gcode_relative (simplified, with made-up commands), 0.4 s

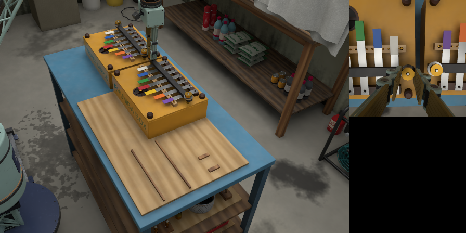R 854 26 185, 0 0 -100, 16 99 0, 30. Base. Camera 206 -1215 1072, 39 62 -68, 86 -51 3

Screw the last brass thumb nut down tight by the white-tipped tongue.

G91 G1 X0.2 Y0.6 Z-1.3 A-0.1 B0.0 C-18.2 S23.0
